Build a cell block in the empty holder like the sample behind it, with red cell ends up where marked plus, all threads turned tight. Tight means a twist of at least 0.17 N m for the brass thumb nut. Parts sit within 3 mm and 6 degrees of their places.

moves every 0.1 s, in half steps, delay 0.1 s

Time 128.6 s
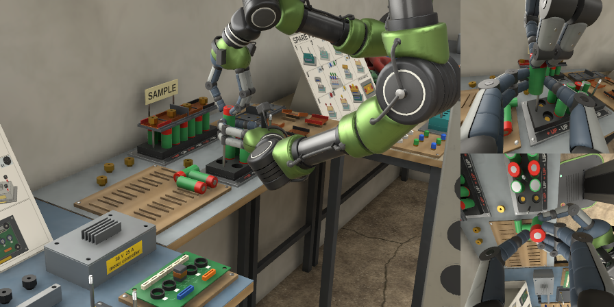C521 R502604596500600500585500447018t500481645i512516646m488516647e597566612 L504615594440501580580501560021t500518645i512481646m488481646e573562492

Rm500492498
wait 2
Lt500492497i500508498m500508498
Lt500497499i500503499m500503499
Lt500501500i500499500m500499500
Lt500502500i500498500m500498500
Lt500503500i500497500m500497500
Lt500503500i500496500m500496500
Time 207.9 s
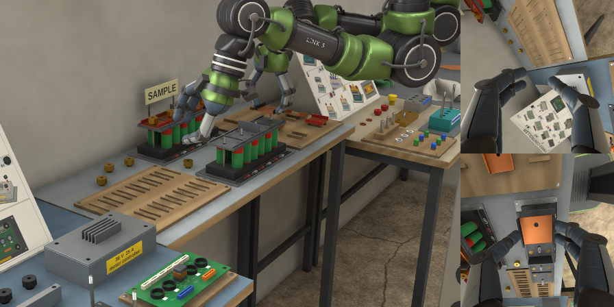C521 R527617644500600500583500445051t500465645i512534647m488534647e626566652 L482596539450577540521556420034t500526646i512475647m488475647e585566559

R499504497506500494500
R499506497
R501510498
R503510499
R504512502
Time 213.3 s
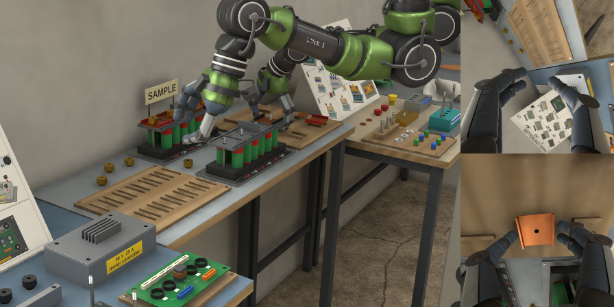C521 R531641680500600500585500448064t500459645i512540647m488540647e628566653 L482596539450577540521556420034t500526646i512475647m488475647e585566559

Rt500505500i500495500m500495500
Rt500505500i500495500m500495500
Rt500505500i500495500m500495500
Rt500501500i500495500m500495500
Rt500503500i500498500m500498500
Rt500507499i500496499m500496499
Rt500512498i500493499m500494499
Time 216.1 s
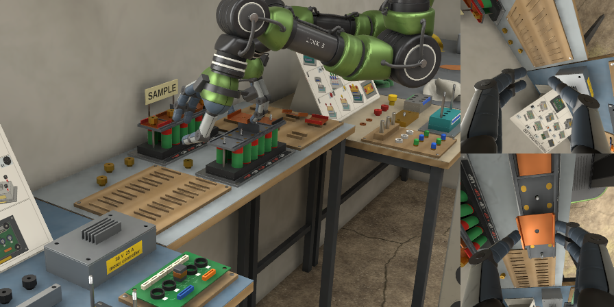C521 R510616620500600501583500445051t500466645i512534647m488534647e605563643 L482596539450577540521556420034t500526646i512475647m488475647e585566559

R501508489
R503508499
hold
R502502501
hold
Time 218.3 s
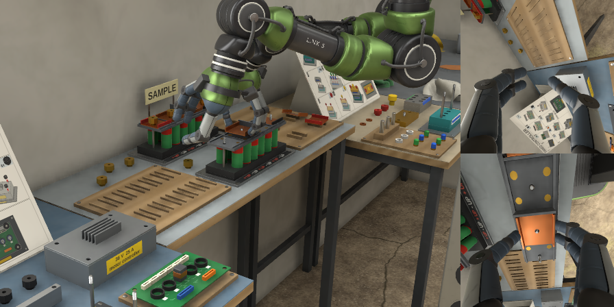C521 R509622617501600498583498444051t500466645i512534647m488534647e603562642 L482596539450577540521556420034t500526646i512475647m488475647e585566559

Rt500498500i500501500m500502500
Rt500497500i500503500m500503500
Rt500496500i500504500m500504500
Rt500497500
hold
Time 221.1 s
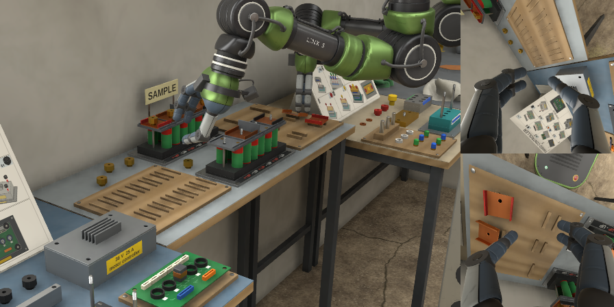C521 R554627680500600497482497402064t500459645i512540647m488540647e636566652 L482596539450577540521556420034t500526646i512475647m488475647e585566559

R560528575505542498500
R543532552503530499500
R524528528
R511518513
R505510503
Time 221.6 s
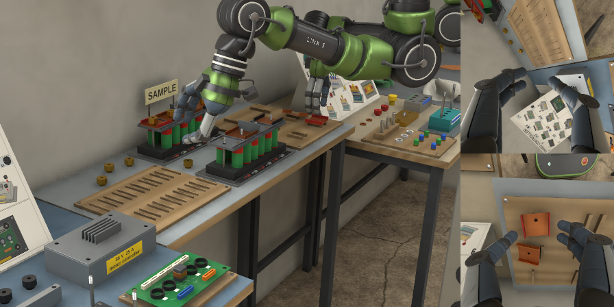C521 R565633695500600499454499411064t500459645i512540647m488540647e637566650 L482596539450577540521556420034t500526646i512475647m488475647e585566559

hold
hold
hold
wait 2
R498502499
R497506501502500501500
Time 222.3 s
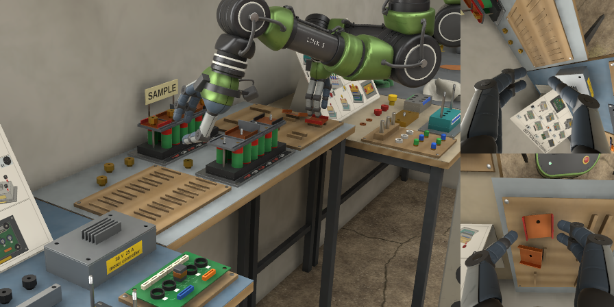C521 R566634696500600500454500411064t500459645i512540647m488540647e637566650 L482596539450577540521556420034t500526646i512475647m488475647e585566559

R496514500
R496520500
R496526500
R498526499
R500522500
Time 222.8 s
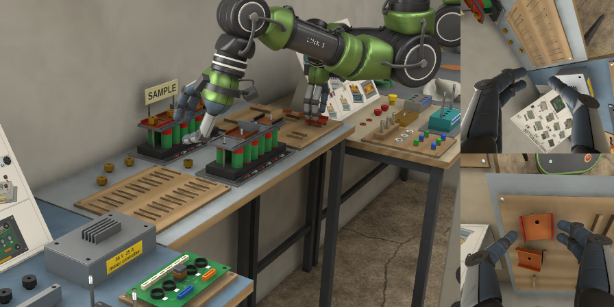C521 R564638696500600501454500411064t500459645i512540647m488540647e636566650 L482596539450577540521556420034t500526646i512475647m488475647e585566559

R500516500t500504500i500496500m500496500
Rt500505500i500495500m500495500
Rt500505500i500495500m500495500
R503500499t500505500i500495500m500495500
Rt500505500i500495500m500495500
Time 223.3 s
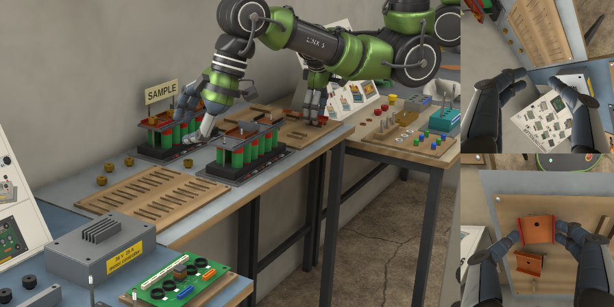C521 R564641696500600501454500411055t500464645i512536647m488535647e635566651 L482596539450577540521556420034t500526646i512475647m488475647e585566559

Rt500499500i500495500m500499500
Rt500503499i500498499m500497499
Rt500508499i500496499m500495499
R503498499t500512498i500494499m500493499
R503490499i500493499m500493499
R500480496499502502500t500511498i500492499m500492499
R492468485497508505500t500510498m500491499
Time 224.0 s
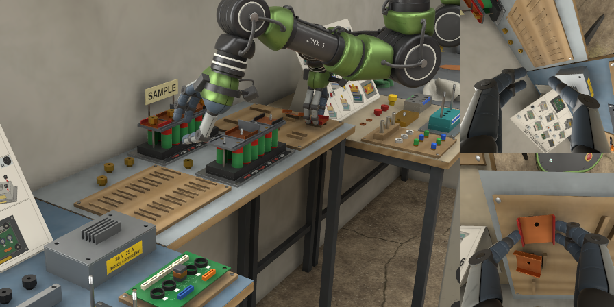C521 R564641696500600501454500411052t500466645i512534647m488534647e635566651 L482596539450577540521556420034t500526646i512475647m488475647e585566559

R482460470494514511500
R467460446490526519500
R455466427486536527500
R448468414482544529500
R446466410481548531500
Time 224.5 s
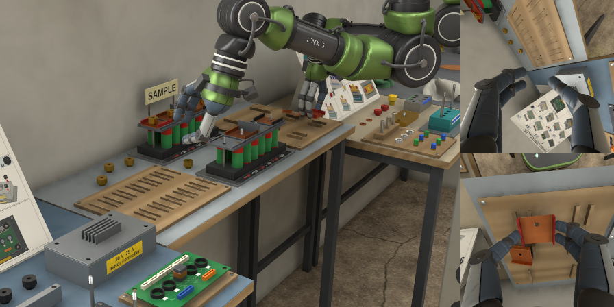C521 R559634688490599497443491418051t500466645i512534647m488534647e637566651 L482596539450577540521556420034t500526646i512475647m488475647e585566559

R444460409480550530500
R443452411479550532500
R440444416480548530500
R440438421478548529500
R439438423479548527500
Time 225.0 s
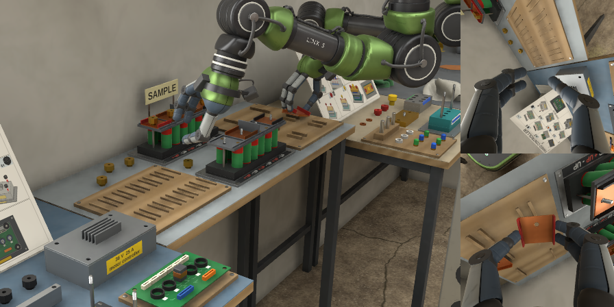C521 R546625669466594492423467445051t500466645i512534647m488534647e637566652 L482596539450577540521556420034t500526646i512475647m488475647e585566559

R437444422478548525500
R436458416478548520500
R434472411476548515500
R433484408476548508500
R430492406477546501500
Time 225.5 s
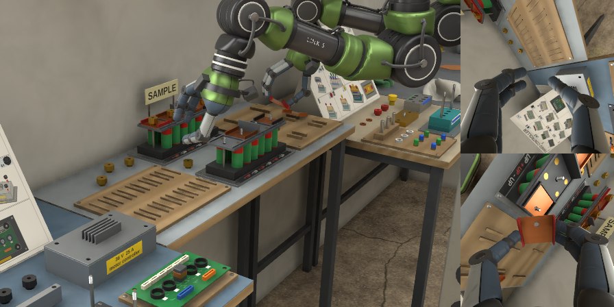C521 R532615652448585494417448480051t500466645i512534647m488534647e632566653 L482596539450577540521556420034t500526646i512475647m488475647e585566559

R427496407478544495500
R424498408481542490500
R423500410482540486500
R421500409483538480500
R422498407484538474500
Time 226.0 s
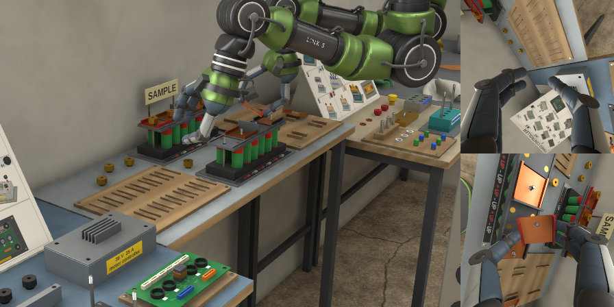C521 R516614633450587498414451515051t500466645i512534647m488534647e614565650 L482596539450577540521556420034t500526646i512475647m488475647e585566559

R424496408486536467500
R435496409489536460500
R450498415491536452500
R470500428493534449500
R488502442495530450500
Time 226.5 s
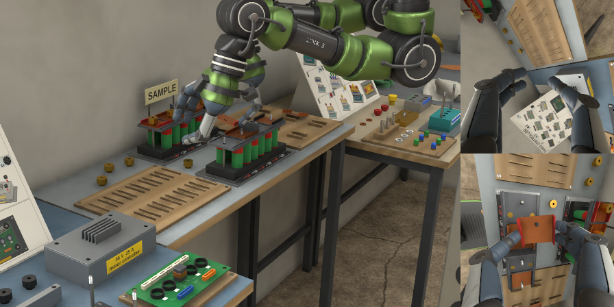C521 R501615614473596501413475542051t500466645i512534647m488534647e585554642 L482596539450577540521556420034t500526646i512475647m488475647e585566559

R503506461495520461500
R508508477498512474500
R509510491498506487500
R505508498
R504508500
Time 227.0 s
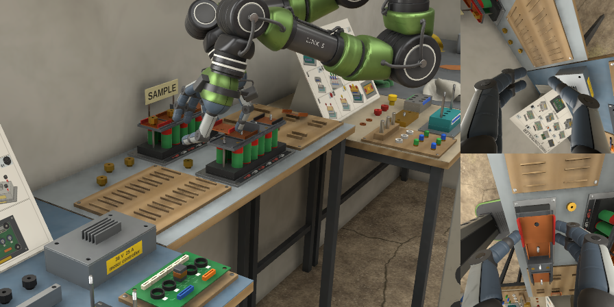C521 R500616605499600501417499555051t500466645i512534647m488534647e568541636 L482596539450577540521556420034t500526646i512475647m488475647e585566559

hold
R502502501500500500500
hold
hold
hold
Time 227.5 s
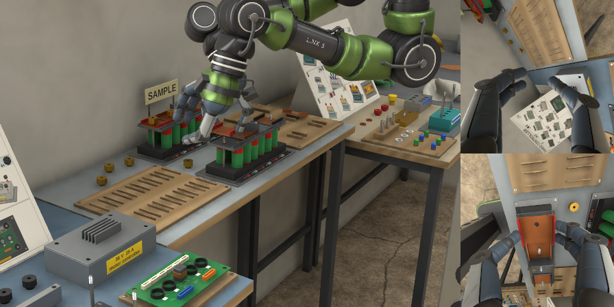C521 R500618605500600501417500556051t500466645i512534647m488534647e567541636 L482596539450577540521556420034t500526646i512475647m488475647e585566559

hold
R507500504
R509500505
R509504505498500499500
R505506503
R504508500
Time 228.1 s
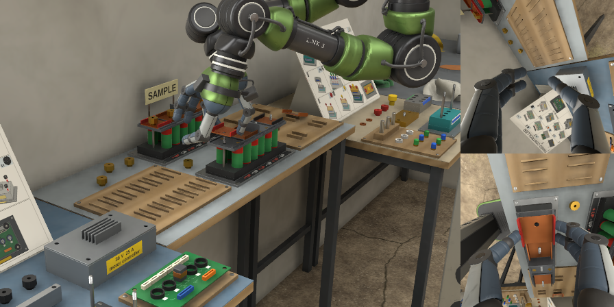C521 R501618606500600500417500556051t500466645i512534647m488534647e568541637 L482596539450577540521556420034t500526646i512475647m488475647e585566559

R503510499
R503510499
R504510502
R504510502
R504510502
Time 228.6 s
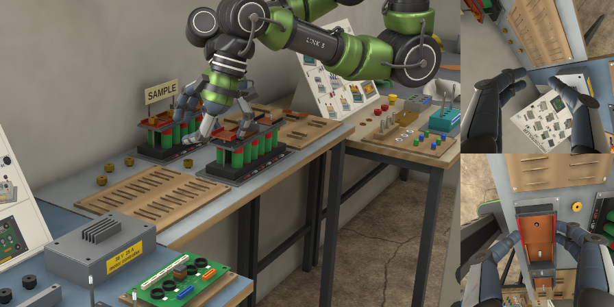C521 R501621606500600500417500556051t500466645i512534647m488534647e567540636 L482596539450577540521556420034t500526646i512475647m488475647e585566559

R502510501
R503508499t500507499i500494499m500493499
R504506500t500502500i500498500m500498500
Rt500499500i500501500m500501500
Rt500498500i500502500m500502500
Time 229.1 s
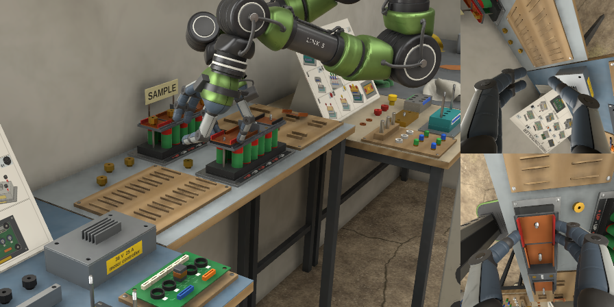C521 R501623605500600500417500556053t500465645i512535647m488535647e566539636 L482596539450577540521556420034t500526646i512475647m488475647e585566559

Rt500497500i500504500m500503500
Rt500497500m500503500
Ri500502500
hold
R502498501t500499500
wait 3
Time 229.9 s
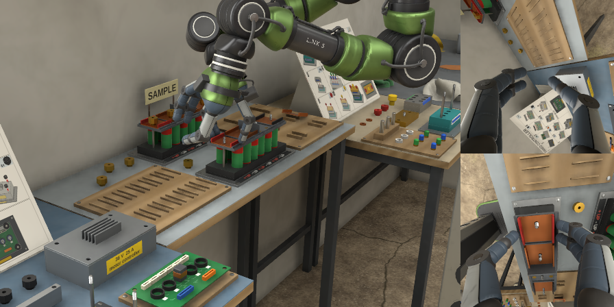C521 R501623606500600500417500556060t500461645i512538647m488538647e566539636 L482596539450577540521556420034t500526646i512475647m488475647e585566559

R504490502503500506500
R504478500507500513500t500499500
R506460501513498523500
R508444506517494532500i500501500m500501500
R508444523519482542500t500499500
R510452541516470547500t500499500i500502500m500502500
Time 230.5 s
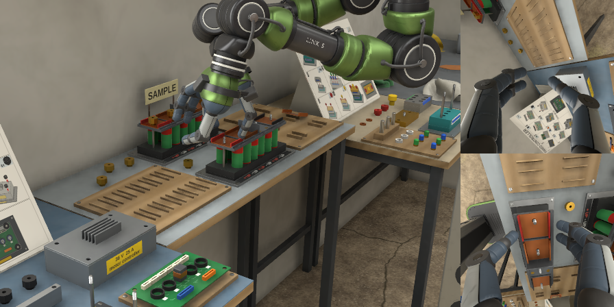C521 R501618606490599506417488554061t500460645i512538647m488538647e574547637 L482596539450577540521556420034t500526646i512475647m488475647e585566559

R513472561511456547500
R519486576507446542500t500499500
R526496584506442535500
R534500586507442529500t500499500i500501500
R542500583508442523500t500499500
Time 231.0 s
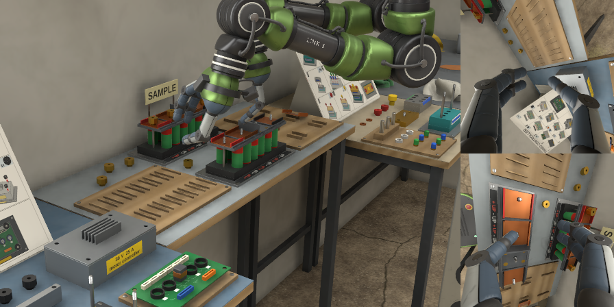C521 R503612618457590504413458526064t500459645i512540647m488540647e595559643 L482596539450576540521556420034t500526646i512475647m488475647e585566559

R549500582510444519500t500499500i500501500m500501500
R552498582510446515500t500499500
R553498580512446511500t500499500i500501500m500502500
R553498580513446509500t500499500
R551500579514446507500t500498500i500502500
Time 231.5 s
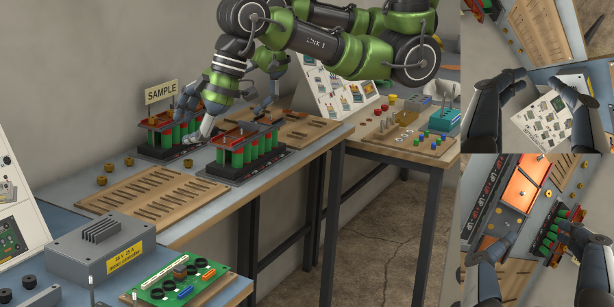C521 R512612635446584490417445488065t500458645i512541647m488541647e612565650 L482596539450576540521556420034t500526646i512475647m488475647e585566559

R549500578514446507500
R548500577515446506500m500501500
R547500579515442506500
R545500582518440505500t500499500i500501500m500502500
R542504583518436505500
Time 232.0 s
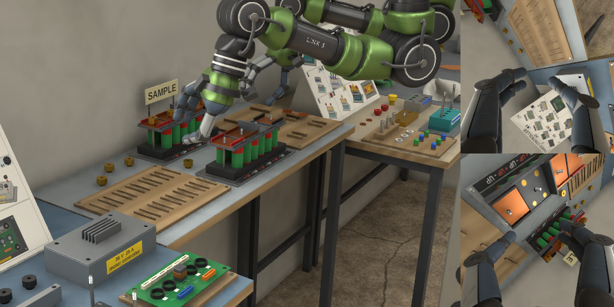C521 R522612651449583476432444452069t500457645i512542647m488542647e624566653 L482596539450577540521556420034t500526646i512475647m488475647e585566559

R540508582520436504500t500499500i500502500
R542518579520436504500i500501500
R541526576521438502500t500499500i500501500
R542534570520438501500i500501500
R543540568521440500500t500498500m500501500
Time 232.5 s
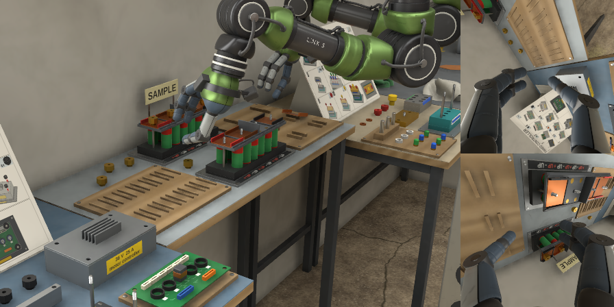C521 R530614668460585466464451420071t500456645i512543647m488543647e630566653 L482596539450577540521556420034t500526646i512475647m488475647e585566559

R543542568521440500500
R541540572522440500500i500502500m500502500
R540534573524440501500
R539530577524440501500t500499500
R537524576525442500500
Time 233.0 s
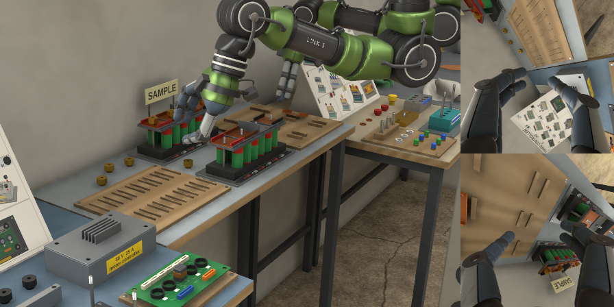C521 R539623683475590465504464407074t500454645i512545647m488545647e632566652 L482596539450577540521556420034t500526646i512475647m488475647e585566559

R536522578527442501500t500499500i500501500m500501500
R536518578529444502500
R538518579529444502500
R537520576530446500500
R535524571528448499500
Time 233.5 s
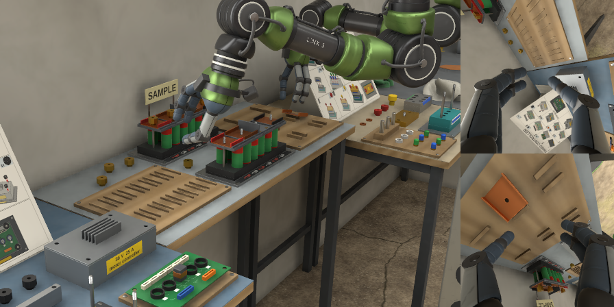C521 R546628700488596474543482412075t500453645i512546647m488545647e633566651 L482596539450577540521556420034t500526646i512475647m488475647e585566559

R527528555523460499500
R521530538516472499500
R510526519509484500500
R507520508
hold
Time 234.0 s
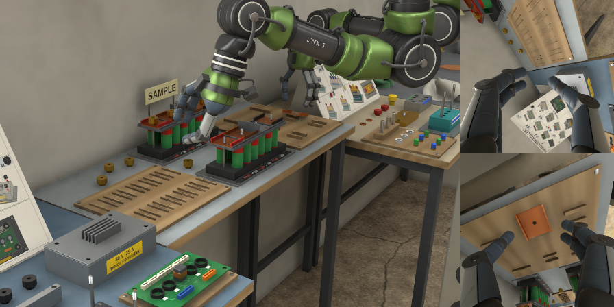C521 R552634711494599486565493425076t500453645i512546647m488546647e632566651 L482596539450577540521556420034t500526646i512475647m488475647e585566559

R503504499502500501500
hold
hold
hold
hold
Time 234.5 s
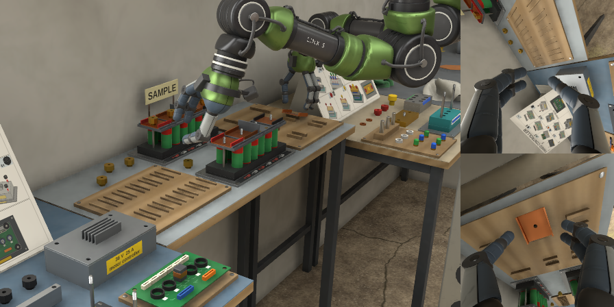C521 R552635711494599487566494425076t500453645i512546647m488546647e632566650 L482596539450577540521556420034t500526646i512475647m488475647e585566559

hold
hold
R501498498
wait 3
R500502500
R498506499497498501500
R496514498496498500500
R496520498
R498526499
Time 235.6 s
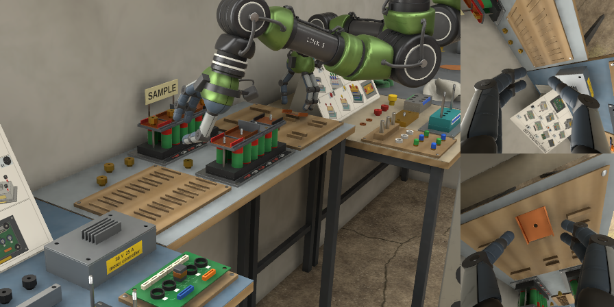C521 R551636711494599486567494426076t500453645i512546647m488546647e632566651 L482596539450577540521556420034t500526646i512475647m488475647e585566559

R499526497497500501500
R501522498
R501516498
hold
hold
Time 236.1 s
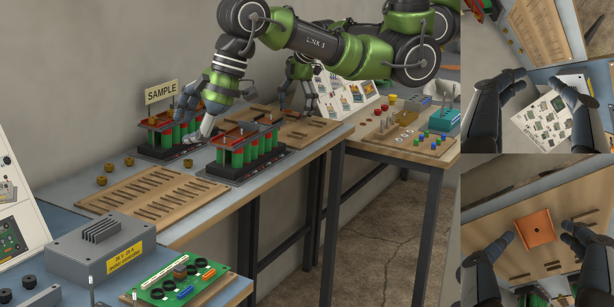C521 R550641711494599484567492426076t500453645i512546647m488546647e630566652 L482596539450577540521556420034t500526646i512475647m488475647e585566559

hold
Rt500505500i500496500m500497500
Ri500495500m500496500
Rt500505500i500495500m500496500
Rt500505500i500495500m500496500
Rt500505500i500495500m500495500
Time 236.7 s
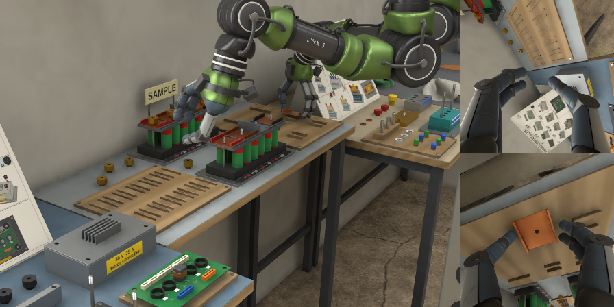C521 R550641711494599484567492426068t500457645i512542647m488543647e630566652 L482596539450577540521556420034t500526646i512475647m488475647e585566559

Rt500505500i500495500m500495500
Rt500505500i500495500m500495500
Rt500505500i500495500m500495500
Rt500499500i500495500m500500499
Rt500499500i500495500
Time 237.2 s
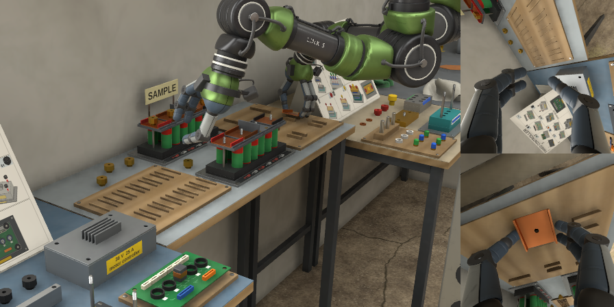C521 R550641711494599484567492426056t500463645i512535647m488538647e630566652 L482596539450577540521556420034t500526646i512475647m488475647e585566559

Ri500495500
Rt500503500i500499500m500498500
Rt500507499i500498499m500495500
Rt500511499i500495499m500492500
R502498501t500511498i500493498
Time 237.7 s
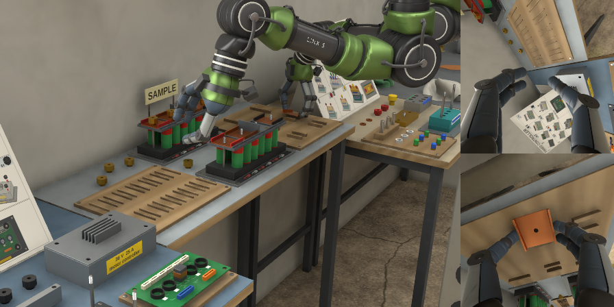C521 R550641711494599484567492426055t500463645i512533647m488537646e630566652 L482596539450577540521556420034t500526646i512475647m488475647e585566559

R502490501i500491498m500492499
R500478496t500510498m500491498
R492464480501498498500m500491499
R484454458502498496500i500491499
R469452430504496493500
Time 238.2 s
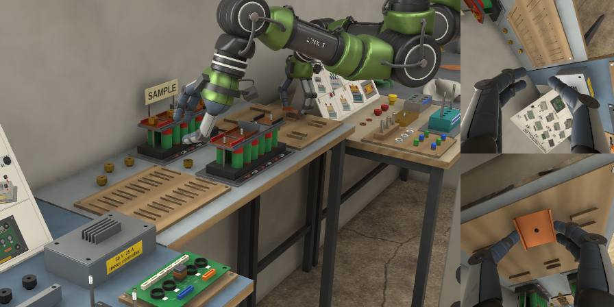C521 R550639710494599484567492426053t500465645i512532646m488536646e631566652 L482596539450577540521556420034t500526646i512475647m488475647e585566559

R460456404503496490500
R454460385504496488500
R452462377504496488500
R451460375506496489500
R451454375507498490500
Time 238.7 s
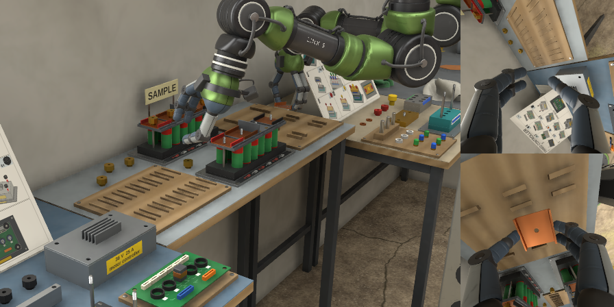C521 R542630691501599487568490428053t500465645i512532647m488536647e633566652 L482596539450577540521556420034t500526646i512475647m488475647e585566559

R451446379511500492500
R450440381512500495500
R448444380514502496500
R449452374514502496500
R451468370514502494500
